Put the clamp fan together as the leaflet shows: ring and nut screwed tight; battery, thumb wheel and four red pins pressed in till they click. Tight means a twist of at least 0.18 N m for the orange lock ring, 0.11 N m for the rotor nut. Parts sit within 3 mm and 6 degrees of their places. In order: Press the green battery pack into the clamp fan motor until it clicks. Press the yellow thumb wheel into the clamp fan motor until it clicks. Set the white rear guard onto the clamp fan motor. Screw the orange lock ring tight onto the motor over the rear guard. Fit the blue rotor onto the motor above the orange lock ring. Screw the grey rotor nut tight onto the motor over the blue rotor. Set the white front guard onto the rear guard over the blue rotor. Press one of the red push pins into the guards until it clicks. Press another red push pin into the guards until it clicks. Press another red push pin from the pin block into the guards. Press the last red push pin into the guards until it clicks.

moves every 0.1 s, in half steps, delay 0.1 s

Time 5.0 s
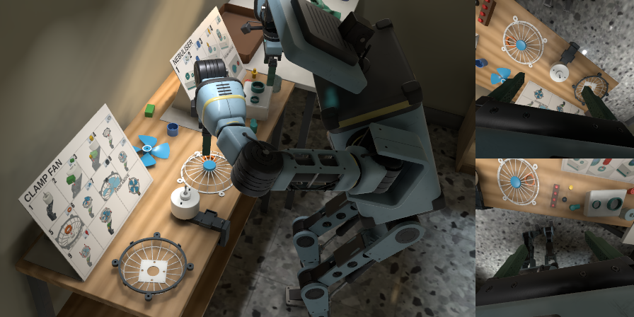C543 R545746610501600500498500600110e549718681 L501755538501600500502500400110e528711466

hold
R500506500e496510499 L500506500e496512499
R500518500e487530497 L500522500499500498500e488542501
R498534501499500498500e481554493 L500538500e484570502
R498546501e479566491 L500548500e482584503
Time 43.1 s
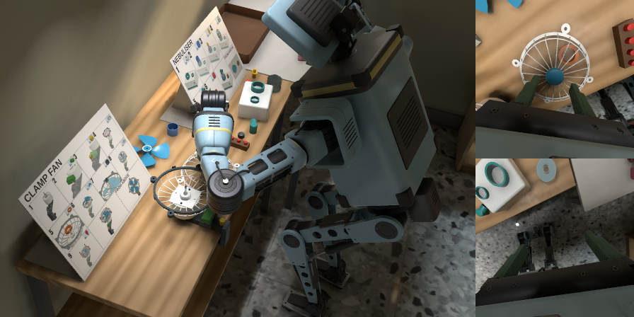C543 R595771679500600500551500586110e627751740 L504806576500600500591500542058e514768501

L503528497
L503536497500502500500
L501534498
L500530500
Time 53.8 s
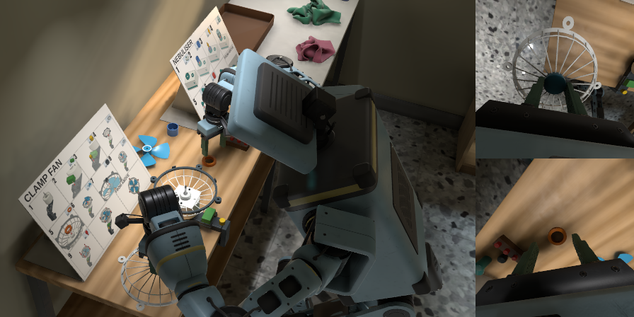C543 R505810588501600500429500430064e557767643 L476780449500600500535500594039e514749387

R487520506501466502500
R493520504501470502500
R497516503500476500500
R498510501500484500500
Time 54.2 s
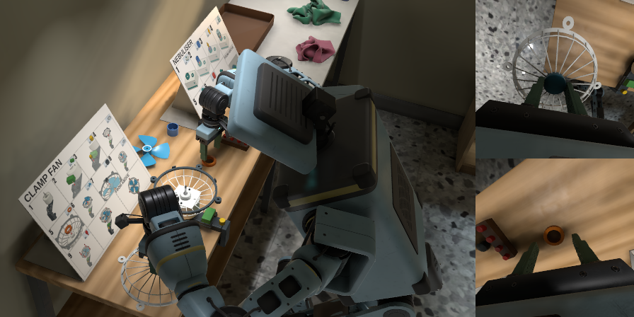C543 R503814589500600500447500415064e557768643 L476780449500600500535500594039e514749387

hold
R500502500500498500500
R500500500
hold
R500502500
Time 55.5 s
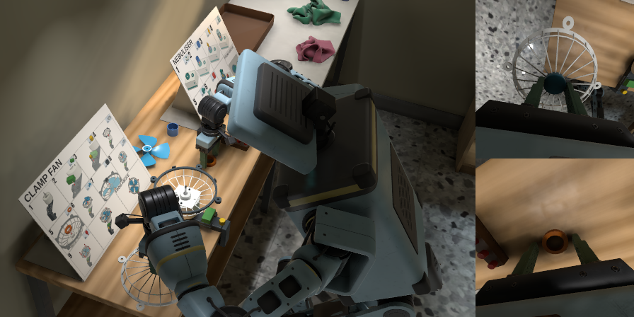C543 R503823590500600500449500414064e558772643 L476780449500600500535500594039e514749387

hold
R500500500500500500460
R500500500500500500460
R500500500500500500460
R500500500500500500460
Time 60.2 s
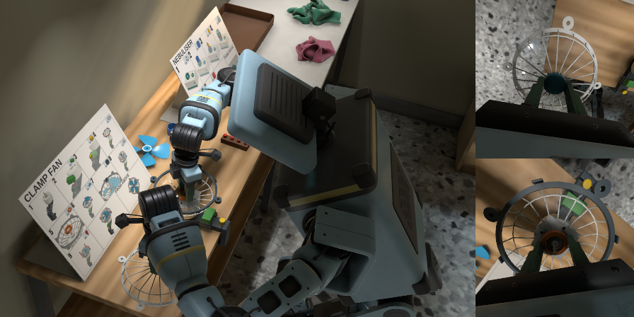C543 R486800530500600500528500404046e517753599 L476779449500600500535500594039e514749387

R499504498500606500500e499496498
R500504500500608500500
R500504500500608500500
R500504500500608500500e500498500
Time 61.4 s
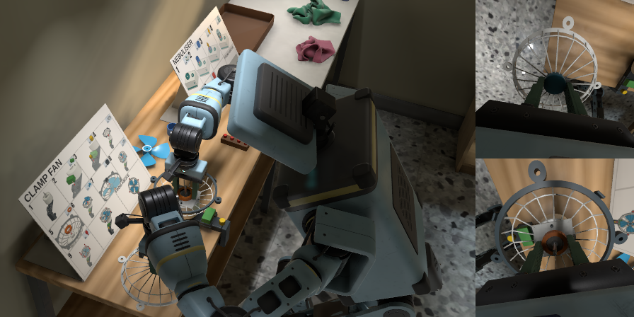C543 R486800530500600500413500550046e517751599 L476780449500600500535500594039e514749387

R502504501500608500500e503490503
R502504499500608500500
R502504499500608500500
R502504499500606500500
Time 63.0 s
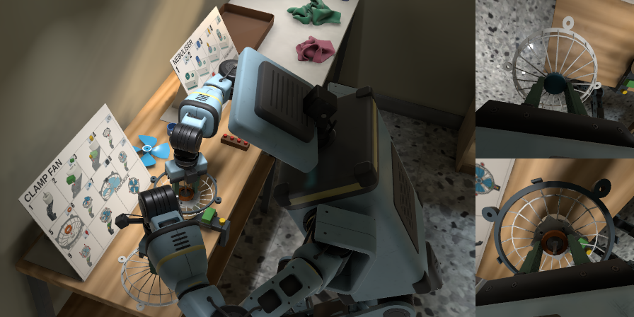C543 R486801530500600501590499543055e517747599 L476780449500600500535500594039e514748387

hold
R500500500498494501500
R500500500500456500500
R500498500500416500500
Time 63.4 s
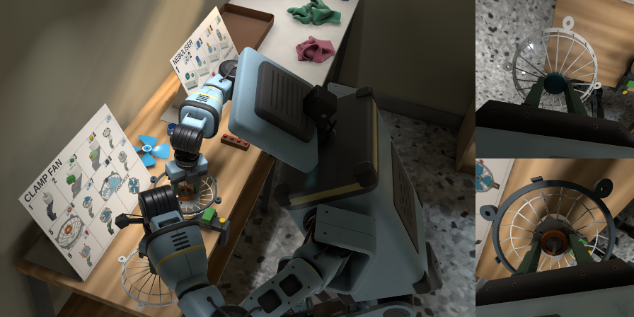C543 R486801530500600500584500555055e517748599 L476780449500600500535500594039e514748387

R499498498500398500500
R500500500500394500500e500500500
R500500500500392500500
R500500500500394500500
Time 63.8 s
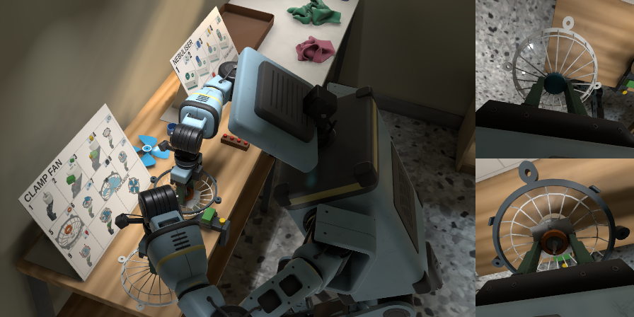C543 R486800530500600500520500598055e517749600 L476780449500600500535500594039e514748387

R500500500502394499500
R500500500502394499500
R500500500500394500500e500500500
R500500500500394500500
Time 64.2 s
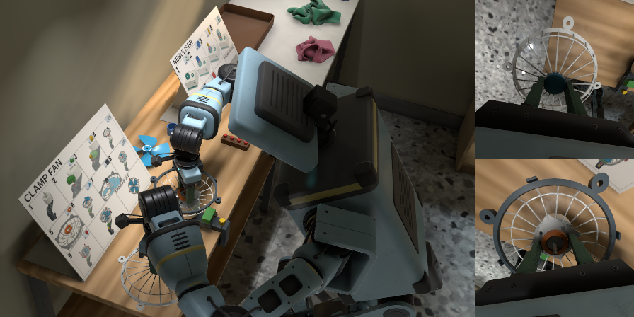C543 R486801530500600500444500583055e517750599 L476780449500600500535500594039e514748387

R498498501500394500500
R500500500500394500500
R500500500500394500500e500498500
R500500500502394499500
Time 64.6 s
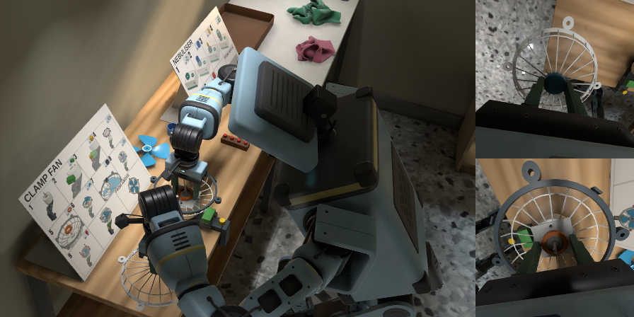C543 R486801530500600500402500518055e517751600 L476780449500600500535500594039e514748387

R500498500502394499500
R500500500500394500500
R500500500500394500500
R500500500500394500500e500500500
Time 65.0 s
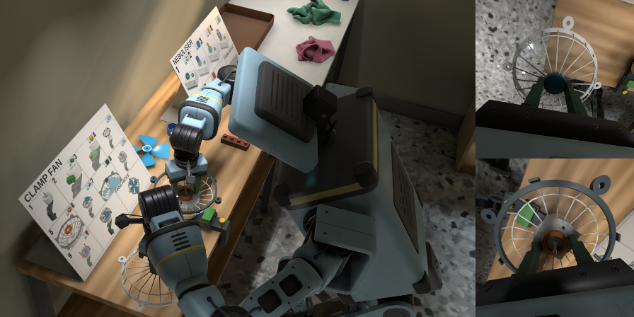C543 R486800530500600500418500443055e517752599 L476780449500600500535500594039e514748387

R500500500500394500500
R500500500500392500500
R500500500500394500500
R500500500500394500500e500500500
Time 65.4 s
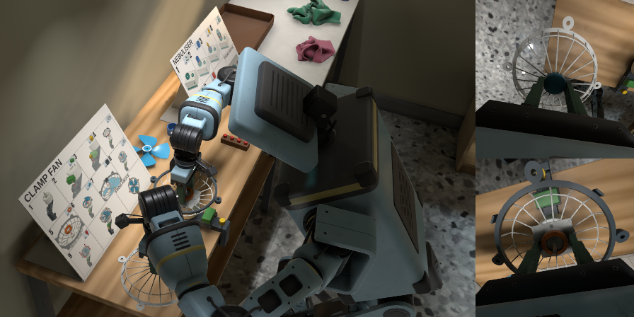C543 R486800530500600500484500401055e517753599 L476780449500600500535500594039e514748387

R500500500500394500500
R500498500500400500500
R500500500500438500500
R498500501500478500500
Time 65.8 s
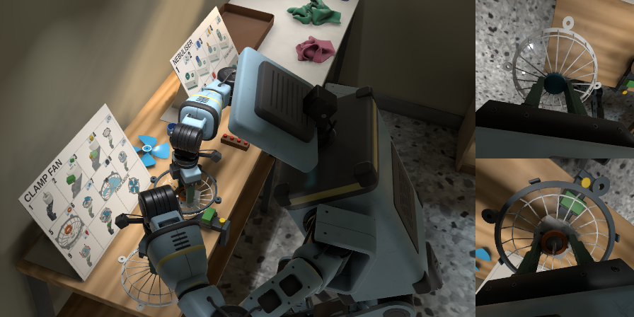C543 R486800530500600500548500412055e517753599 L476780449500600500535500594039e514748387

hold
R500500500500500500460
R500500500500500500460
R500500500500500500460
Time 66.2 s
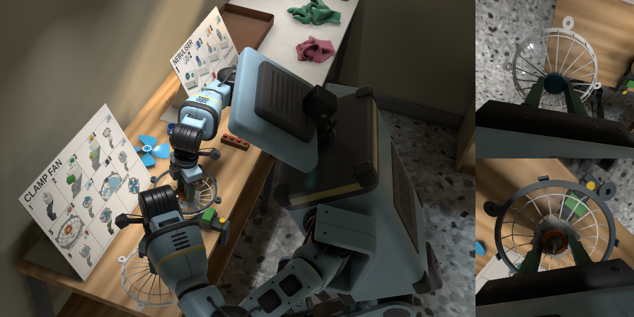C543 R486800530500600500550500413046e517753599 L476780449500600500535500594039e514748387

R500500500500502500490
R500500500500508500490
R500500500500544500490e500494500
R500500500500584500500
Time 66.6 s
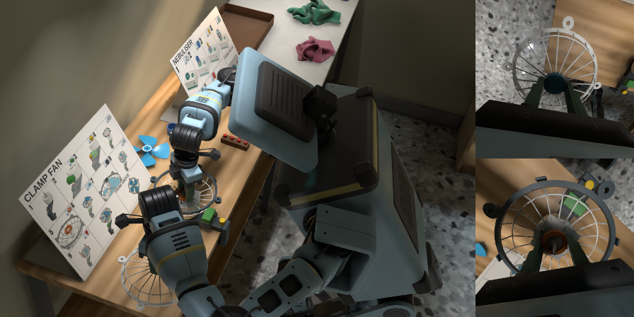C543 R486800530500600500537500407046e517753599 L476780449500600500535500594039e514748387

R500500500500602500500
R500500500500606500500e500494500
R500500500500606500500
R500500500500606500500
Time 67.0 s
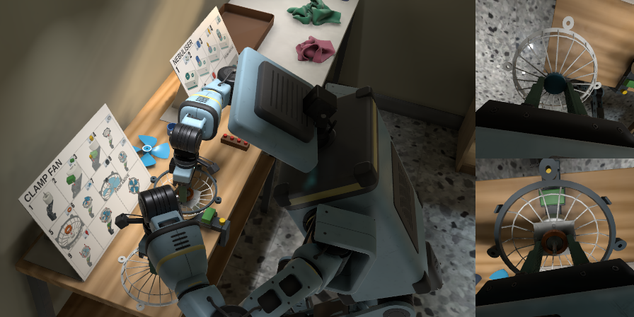C543 R486800530500600500461500408046e517752599 L476780449500600500535500594039e514748387

R500500500500606500500e499498498
R500500500500608500500
R500500500500608500500e499494498
R500500500500606500500
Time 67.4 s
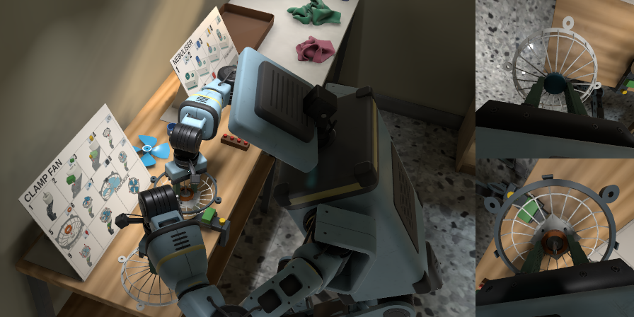C543 R486800530500600500407500464046e517752599 L476780449500600500535500594039e514748387

R500500500501606502500e499492498
R500500500500606500500
R500500500500606500500
R500500500501606502500e499494498
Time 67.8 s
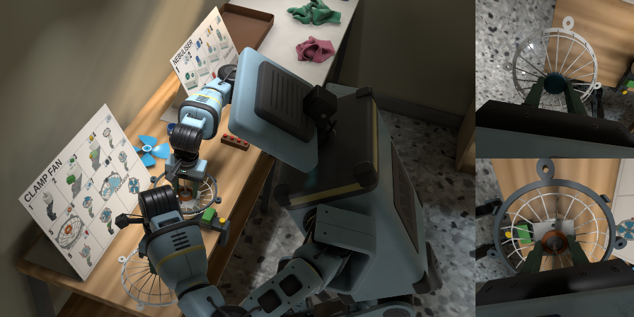C543 R486800530500600500409500541046e517751599 L476780449500600500535500594039e514748387

R500500500500606500500
R500500500500606500500e499494498
R500500500501608502500
R500500500501606502500e499492498
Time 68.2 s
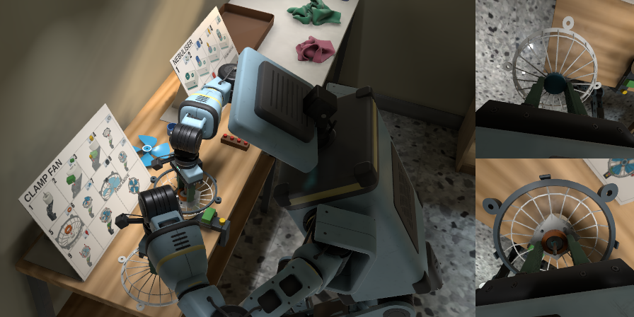C543 R486800530500600500466500594046e517750599 L476780449500600500535500594039e514748387

R500500500500606500500
R500500500501606502500e499492498
R500500500501606502500
R500500500500606500500e502488501
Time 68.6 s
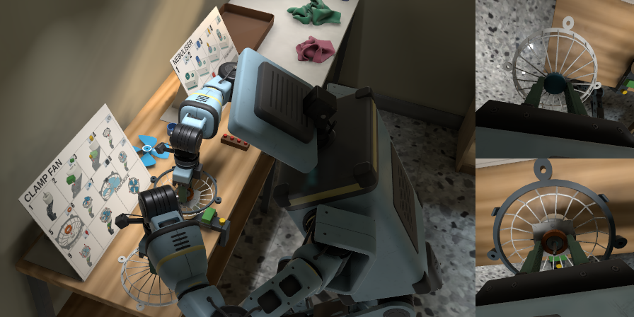C543 R486800530500600500543500590046e517749599 L476780449500600500535500594039e514748387

R500500500500606500500
R500500500500600500500
R500500500500562500500
R500500500500522500500
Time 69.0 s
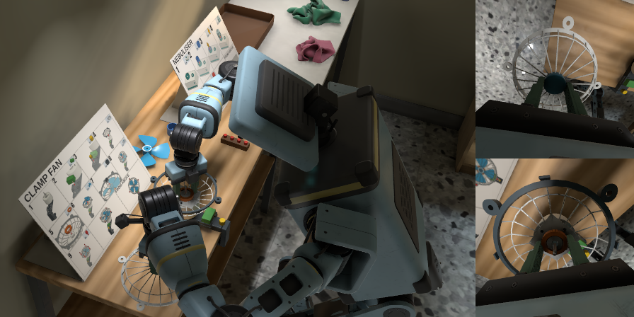C543 R486801530500600500589500545046e517748599 L476780449500600500535500594039e515747386

hold
hold
R500500500500500500510
hold
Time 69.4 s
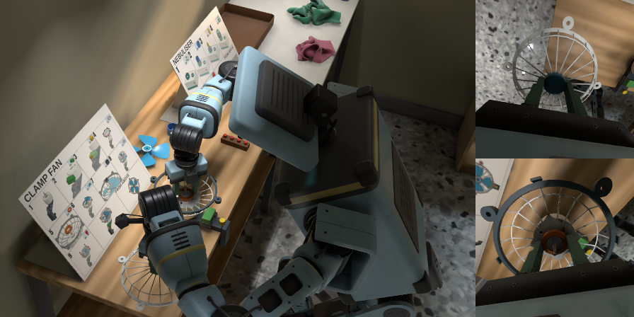C543 R486801530500600500590500543052e517748599 L476780449500600500535500594039e515747386

hold
hold
R500500500500492500500
R500500500500456500500
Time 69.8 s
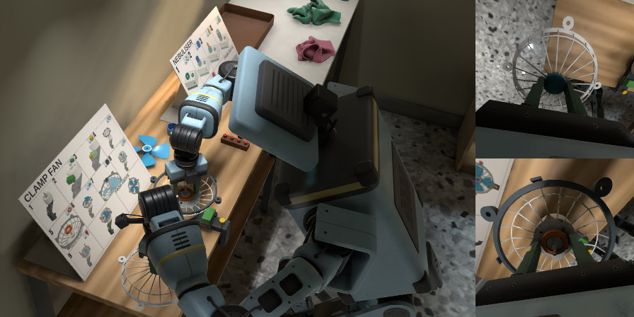C543 R486801530500600500589500545056e517748599 L476780449500600500535500594039e515747386

R500500500500416500500e501498502
R500500500500398500500
R500500500500394500500
R500500500500394500500
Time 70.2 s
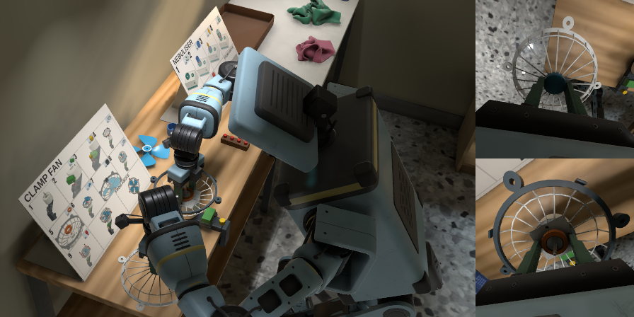C543 R486801530500600500539500592056e517749599 L476780449500600500535500594039e514748386

R500500500500394500500
R500500500502394499500e500500500
R500500500502394499500
R500500500500394500500
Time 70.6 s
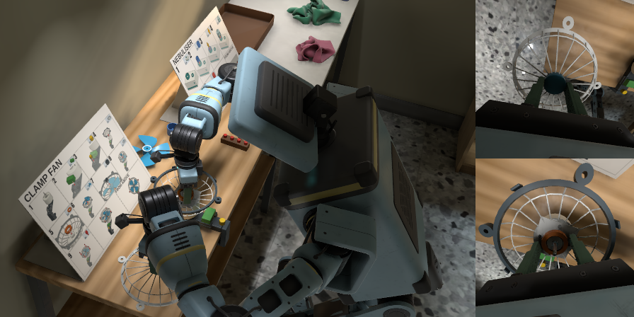C543 R486800530500600500462500593056e517750599 L476780449500600500535500594039e514748387

R500500500500394500500
R500500500500394500500e500500500
R500500500500392500500
R498500501500394500500
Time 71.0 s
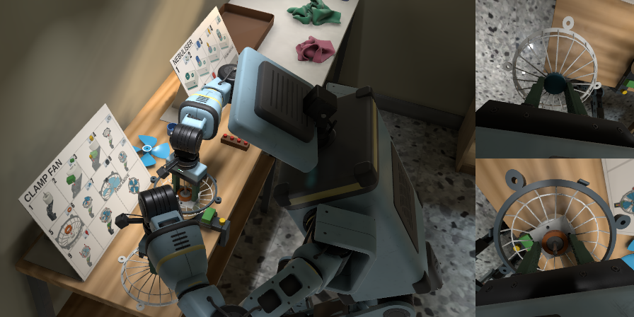C543 R486801530500600500407500537056e517751599 L476780449500600500535500594039e514748387

R500500500500394500500
R500500500500394500500e500500500
R500500500500394500500
R500500500500394500500
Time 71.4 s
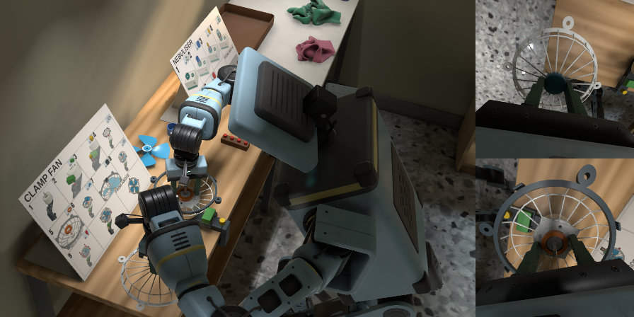C543 R486800530500600500408500460056e517752599 L476780449500600500535500594039e514748387

R500500500500394500500
R500500500500394500500e500498500
R500500500501394502500
R500500500501394502500
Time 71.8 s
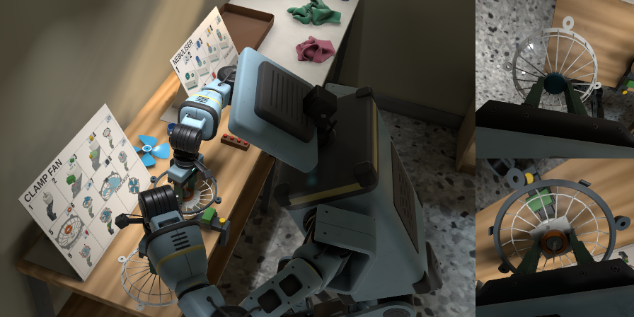C543 R486800530500600500465500406056e517752599 L476780449500600500535500594039e514748387

R500500500500394500500
R500500500500394500500
R500500500502400499500e500498500
R500500500502438499500
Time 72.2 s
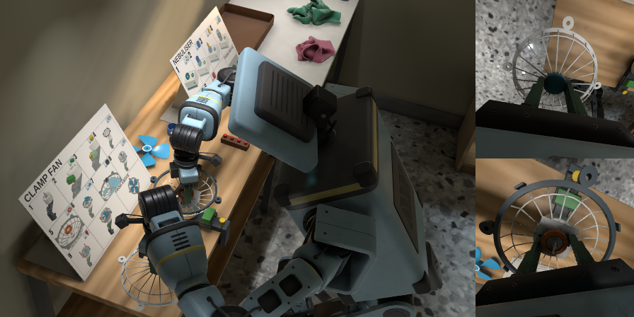C543 R486801530500600500541500409056e517753599 L476780449500600500535500594039e514748387

R500500500500478500500
hold
R501500502500500500460
R500500500500500500460
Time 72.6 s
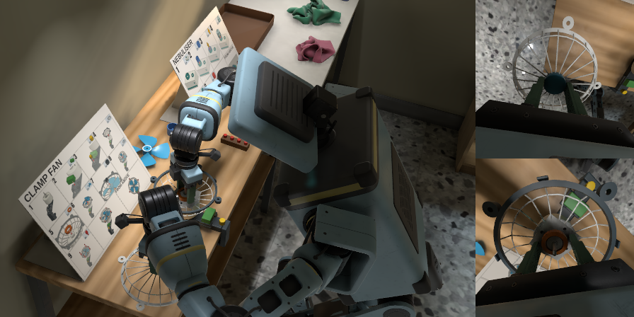C543 R486801530500600500550500413055e517753599 L476780449500600500535500594039e514748387

R500500500500500500460
R500500500500502500490
R500500500500508500490
R500500500500544500490
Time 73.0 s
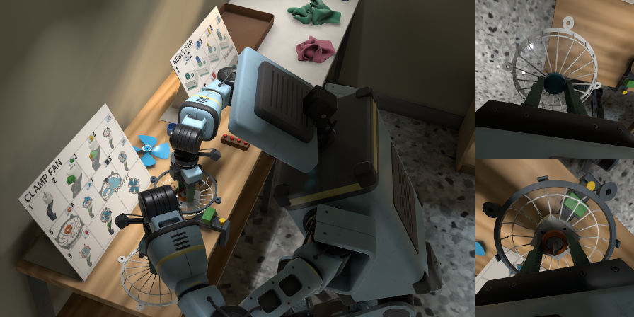C543 R486801530500600500547500412046e517753599 L476780449500600500535500594039e514748387

R500500500500584500500e500496500
R500500500500604500500
R500500500500606500500
R500500500500606500500e500496500
